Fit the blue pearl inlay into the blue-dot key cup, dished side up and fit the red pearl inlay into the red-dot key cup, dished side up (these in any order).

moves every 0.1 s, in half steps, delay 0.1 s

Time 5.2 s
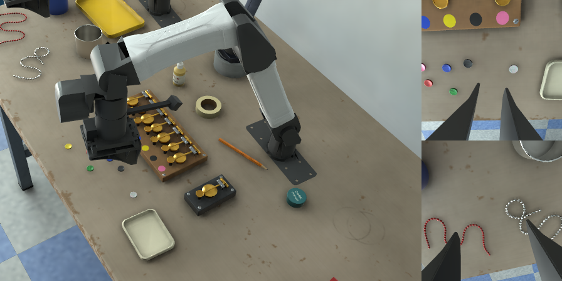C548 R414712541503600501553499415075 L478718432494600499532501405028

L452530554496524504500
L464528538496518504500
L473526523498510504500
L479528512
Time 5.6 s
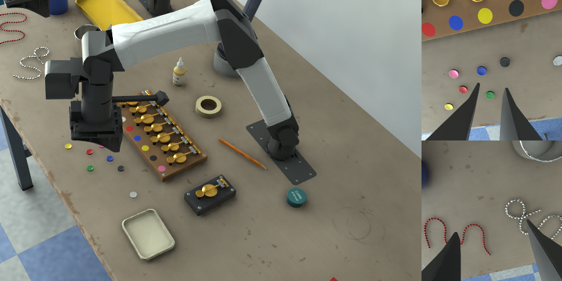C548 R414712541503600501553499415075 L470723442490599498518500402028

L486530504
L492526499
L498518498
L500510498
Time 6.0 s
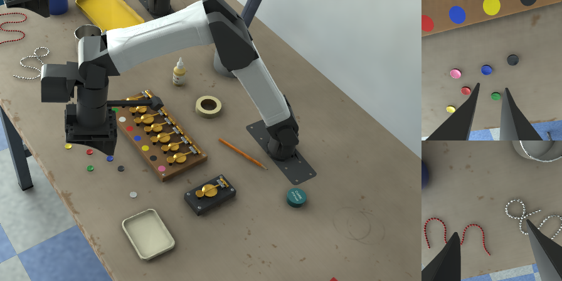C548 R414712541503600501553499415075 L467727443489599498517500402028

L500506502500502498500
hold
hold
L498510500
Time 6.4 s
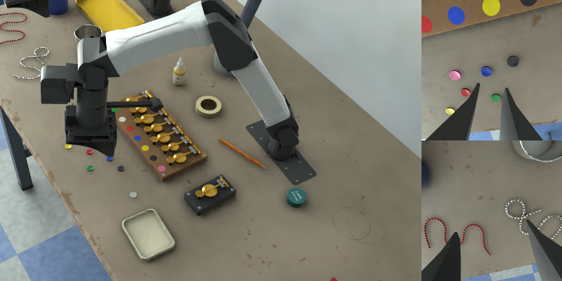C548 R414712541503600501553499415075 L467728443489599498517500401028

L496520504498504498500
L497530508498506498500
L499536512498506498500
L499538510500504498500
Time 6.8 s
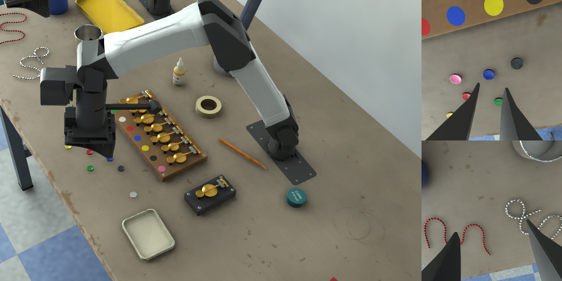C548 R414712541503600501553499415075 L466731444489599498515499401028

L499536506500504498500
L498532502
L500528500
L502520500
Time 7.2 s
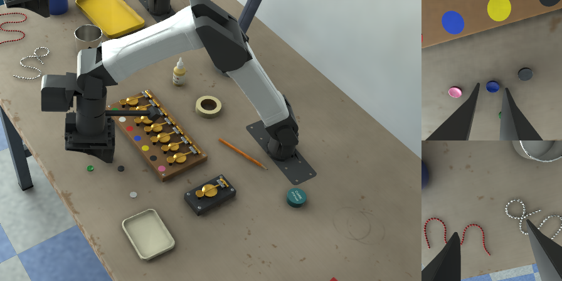C548 R414712541503600501553499415075 L466737445490599498513499401028

L502514502
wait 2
L502514500500500498483
hold
L502514502
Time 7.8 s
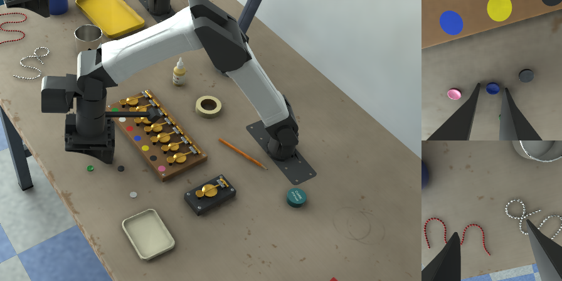C548 R414712541503600501553499415075 L466737445489599498514500401016

L502512502498502498495
hold
L502514500500500498495
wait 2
L502506502
L504496502
L506478503
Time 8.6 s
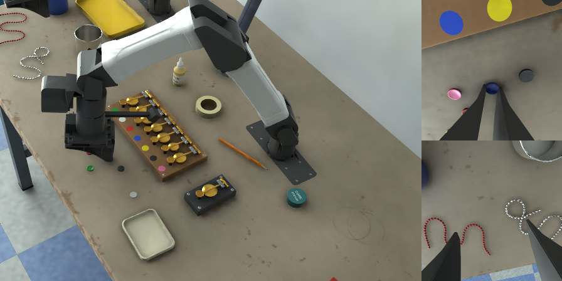C548 R414712541503600501553499415075 L466737445489599498513499401014

L507454509
L510428519500502502500
L515416528498506504500
L526432537498514504500
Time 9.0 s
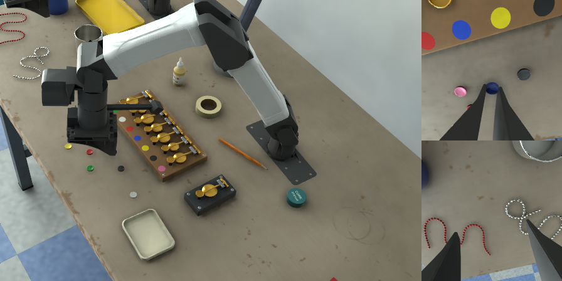C548 R414712541503600501553499415075 L468731447492600498512499401014

L535458544498518504500
L543484541500514502500
L545498537500508500500
L539506528500504500500
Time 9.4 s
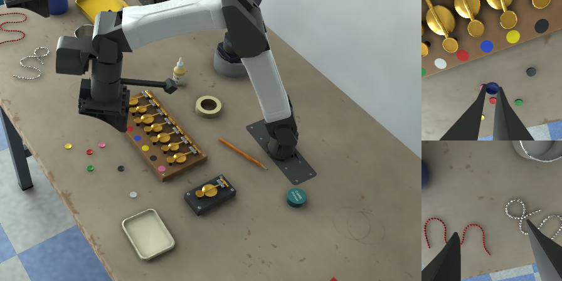C548 R414712541503600501553499415075 L474722455489599499503499400014

L531506521
L521504512
L515500506
L508500503
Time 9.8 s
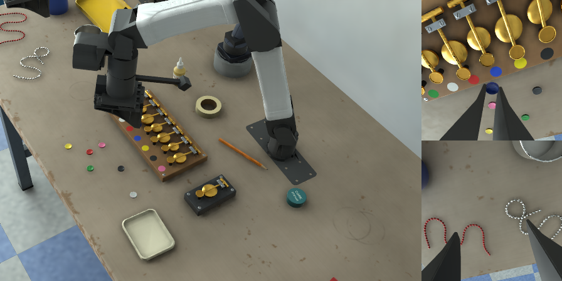C548 R414712541503600501553499415075 L481723459490599499501499400014

hold
hold
hold
L504502504
L511506507
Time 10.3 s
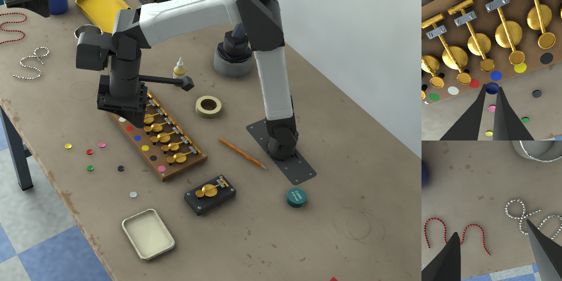C548 R414712541503600501553499415075 L482723459490599499501499400014

L513510509500502502500
L511512509
L509510507
L507506505
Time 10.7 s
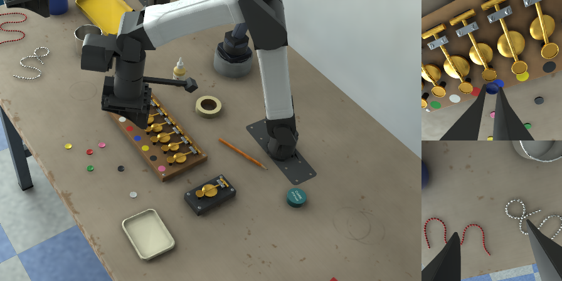C548 R414712541503600501553499415075 L484726461490599499500499400014

L504502504
hold
hold
hold
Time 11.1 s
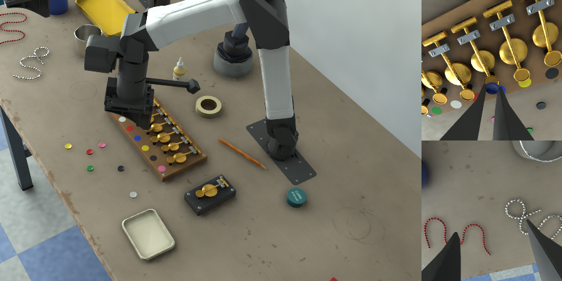C548 R414712541503600501553499415075 L485727462490599499500499400014

L500502502
L502504504
L502504504
L502504504
L502506502
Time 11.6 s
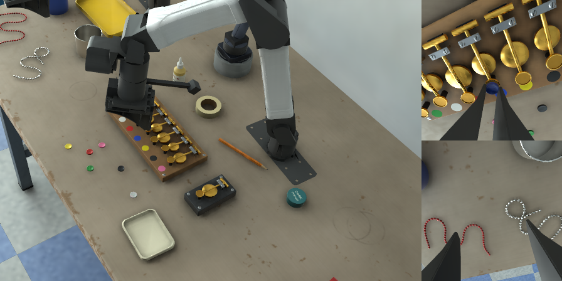C548 R414712541503600501553499415075 L485728462490599499500499400014

L502506500
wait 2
L498504496
L495504491
hold
L495502493
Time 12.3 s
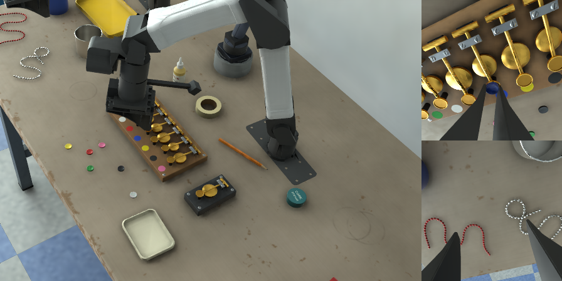C548 R414712541503600501553499415075 L485728462489599500500500400014

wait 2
L494504503
L495504507
L495502505
hold
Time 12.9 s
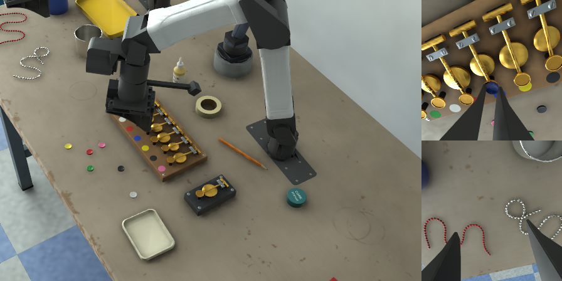C548 R414712541503600501553499415075 L485728462489599499500499400014

hold
hold
L496502502500500500510
L500502502500500500509
hold
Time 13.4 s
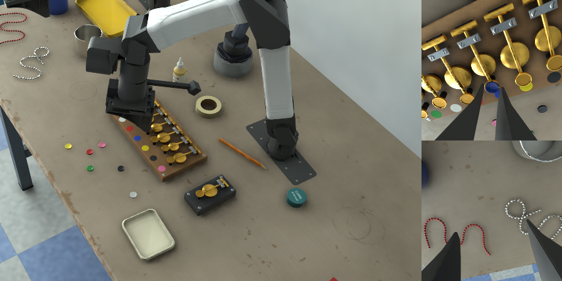C548 R414712541503600501553499415075 L485728462489599500500500400024

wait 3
L500492502
L494484499500500500504
L472480487500498502500
L445482476500496502500
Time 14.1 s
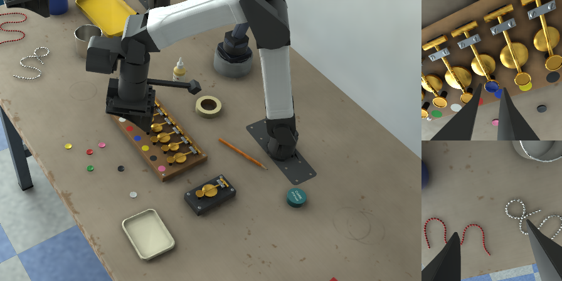C548 R414712541503600501553499415075 L485727462490599500501500400027

L423492465500494500500
L415504458500494498500
L421510461500494498500
L429510464500494498500
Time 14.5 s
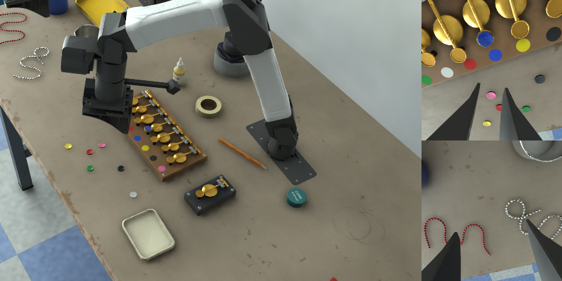C548 R414712541503600501553499415075 L472725456488599499504499400027

L438512473
L449518480502496500500
L464526486
L477528491
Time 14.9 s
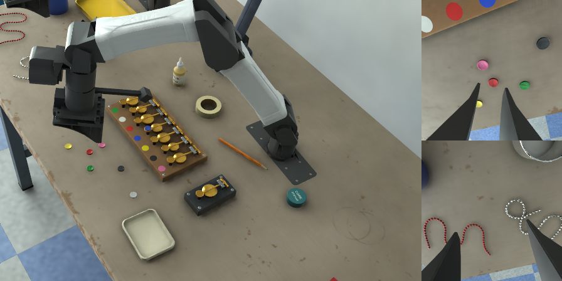C548 R414712541503600501553499415075 L459727450488599498507499400027

L485524496
L490516497
hold
hold
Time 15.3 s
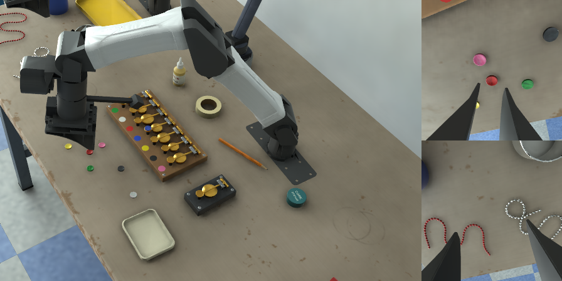C548 R414712541503600501553499415075 L456731449489599498508499400027

L496504500
hold
L496504496
L494510497
L492516499
L490522499
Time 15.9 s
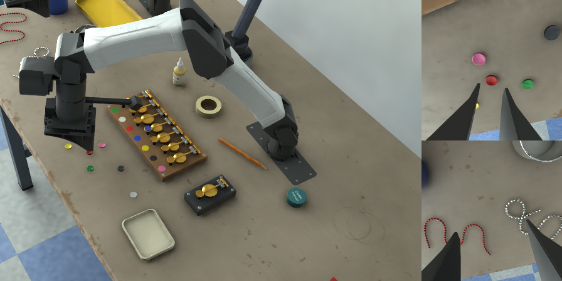C548 R414712541503600501553499415075 L455732449489599498508499400027

L492524499
L494522499
L496522498
L500522500
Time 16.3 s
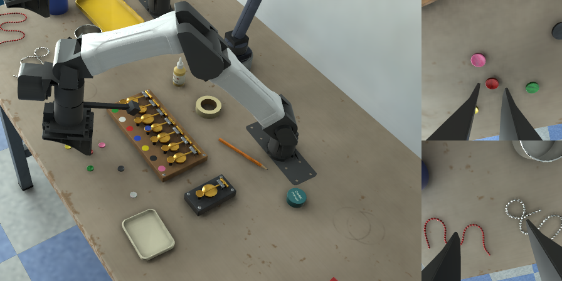C548 R414712541503600501553499415075 L454735448488599498508499400027

L502522500
L504518500
hold
hold
L504514500502500498484
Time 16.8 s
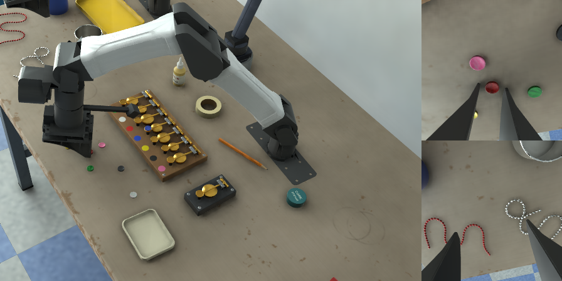C548 R414712541503600501553499415075 L454737449488599498508499400027

hold
L502514500
L504514500500500496495
hold
L502512498500500498495
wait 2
L504506500
L506494501
L510472503
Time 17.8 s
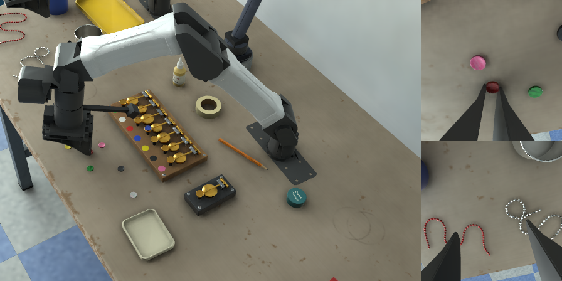C548 R414712541503600501553499415075 L454737449488599499507499400014

L511446511
L521426524500502502500
L532422536500504504500
L548438549498508504500
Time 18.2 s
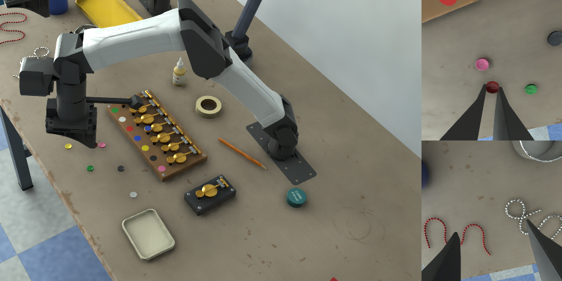C548 R414712541503600501553499415075 L457730451490600499507500400014

L557462556498510502500
L560484551500508498500
L553496538
L543502525
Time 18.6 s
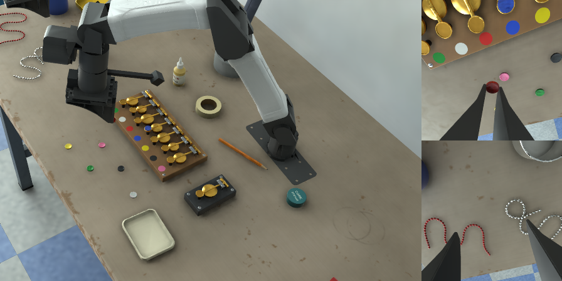C548 R414712541503600501553499415075 L467721461489599500501500400014

L536504518
L523504511
L515502506
L506500503
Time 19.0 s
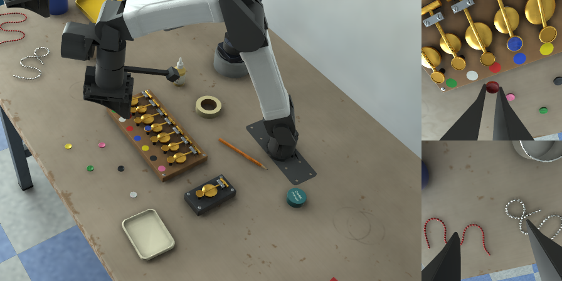C548 R414712541503600501553499415075 L474723465490599500501500400014

hold
hold
hold
L504500504
L509506507
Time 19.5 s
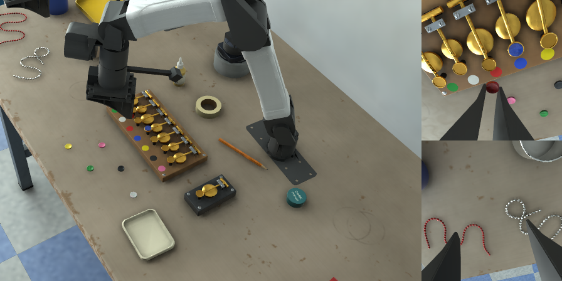C548 R414712541503600501553499415075 L475723466490599500501500400014

L513510507
L511512505498500502500
L508510503
L506508503
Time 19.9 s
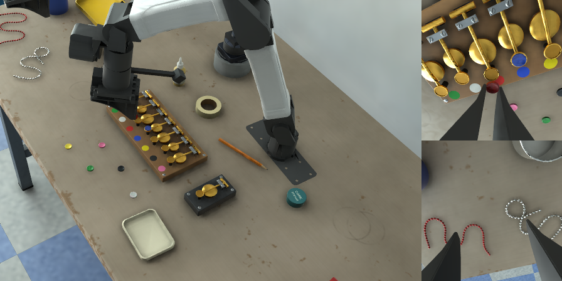C548 R414712541503600501553499415075 L477725467490599500501500400014

hold
hold
hold
L500500500
L502502500
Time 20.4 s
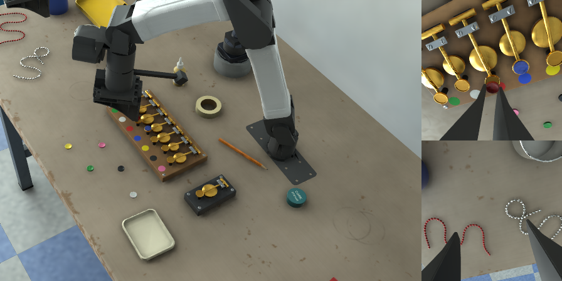C548 R414712541503600501553499415075 L478727468490599500501500400014

L502502500
L502502500
L500502498
L500502498
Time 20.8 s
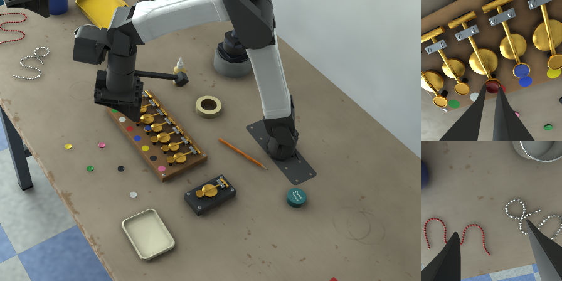C548 R414712541503600501553499415075 L479728468490599500501500400014

hold
hold
L500500500500500500500
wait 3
L500500500500500500510
L500500500498500502509
L500500500
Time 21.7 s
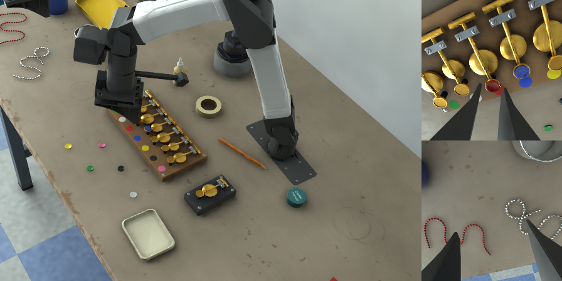C548 R414712541503600501553499415075 L479728468490599500501500400024

hold
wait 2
L500486500
L500472500500500502527
L502452498
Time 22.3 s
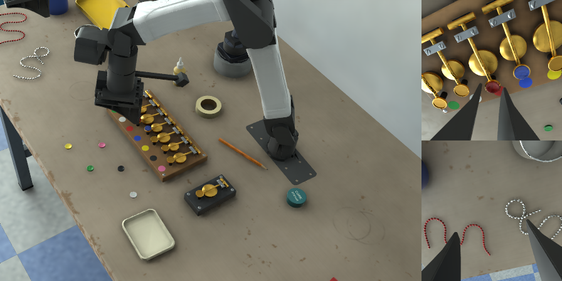C548 R414712541503600501553499415075 L479728468489599500501500400023

L506436499
L510430499
L514434498
L512452499
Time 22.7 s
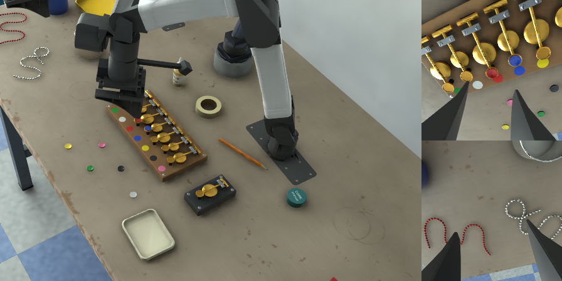C548 R414712541503600501553499415075 L480718467489599500501500400050

L508468499
L504482502
hold
L500492498
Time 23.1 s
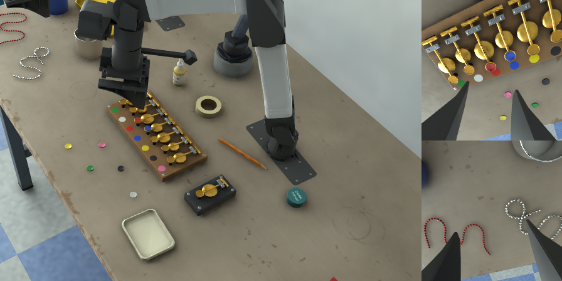C548 R414712541503600501553499415075 L482712468489599500501500400050

hold
hold
hold
hold
